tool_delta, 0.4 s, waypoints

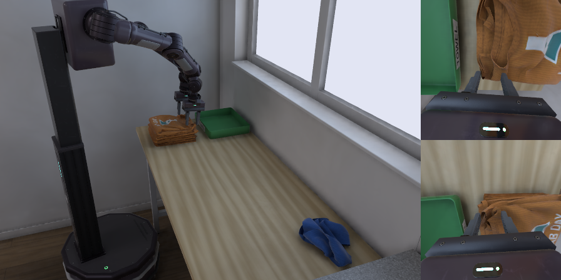R -106 792 1766, -11 99 -4, -93 -12 -36, 46. L -160 792 1908, -11 99 -5, -93 -12 -35, 46. Base. Camera 892, -1 45 89, 100 1 0

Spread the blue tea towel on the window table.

R501469496511500500500 L501469496511500500500 B500500500
